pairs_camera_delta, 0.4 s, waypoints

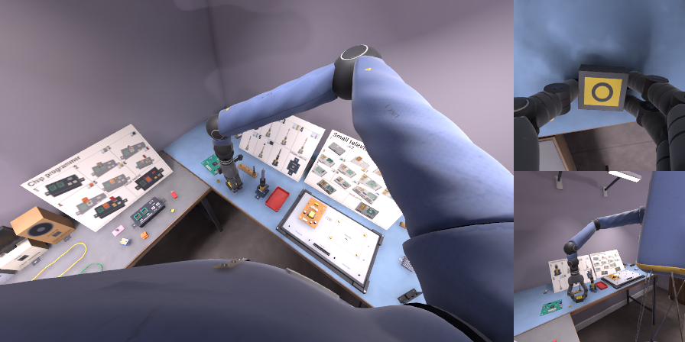R -131 59 888, 0 59 81, 62 63 -47, 49, tips 0 -33 180, 15 39 182, -15 38 182. Base. Head 14 54. Camera 1570, 0 -58 -81

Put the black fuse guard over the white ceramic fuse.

position x=+0 y=+0 z=-1 rotation rx=+0.0 ry=+0.0 rz=+0.0 grip=-16 thumb thumb_x=+0 thumb_y=+18 thumb_z=-2 index index_x=+0 index_y=-14 index_z=-1 middle middle_x=+0 middle_y=-13 middle_z=-1 | base forward=+0 left=+0 turn_left=+0.0
